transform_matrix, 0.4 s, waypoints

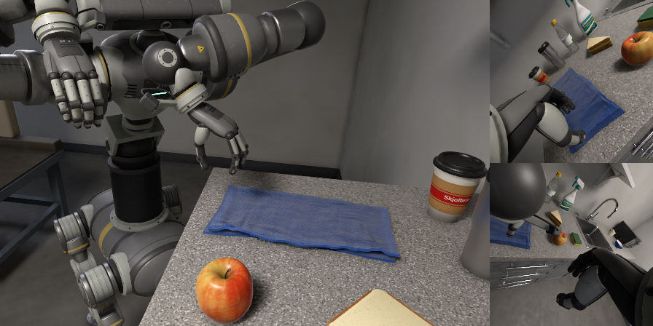R 488 -231 1112, 0 0 -100, 100 0 0, 40, tips 13 13 104, 18 66 105, 3 66 105, -10 66 102, -23 68 92. L 574 -41 1008, 3 3 -100, -80 -60 -4, 40, tips 13 -13 104, 18 -65 105, 4 -66 105, -10 -66 102, -23 -68 92. Camera 1056 -369 1300, -70 56 -44, 61 79 4
right matrix: 0.003 1.000 0.000 0.488 1.000 -0.003 -0.001 -0.231 -0.001 0.000 -1.000 1.112; gripper: 0.040; thumb: 0.013 0.013 0.104; index: 0.018 0.066 0.105; middle: 0.003 0.066 0.105; ring: -0.010 0.066 0.102; little: -0.023 0.068 0.092
left matrix: 0.603 -0.798 0.028 0.574 -0.798 -0.602 0.029 -0.041 -0.007 -0.040 -0.999 1.008; gripper: 0.040; thumb: 0.013 -0.013 0.104; index: 0.018 -0.065 0.105; middle: 0.004 -0.066 0.105; ring: -0.010 -0.066 0.102; little: -0.023 -0.068 0.092

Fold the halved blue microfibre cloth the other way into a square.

right matrix: 0.003 1.000 0.001 0.487 1.000 -0.003 0.000 -0.231 0.000 0.001 -1.000 1.113; index: 0.018 0.067 0.105
left matrix: 0.635 -0.766 0.101 0.583 -0.772 -0.629 0.091 -0.034 -0.006 -0.136 -0.991 1.013; thumb: 0.013 -0.012 0.104; middle: 0.003 -0.066 0.105
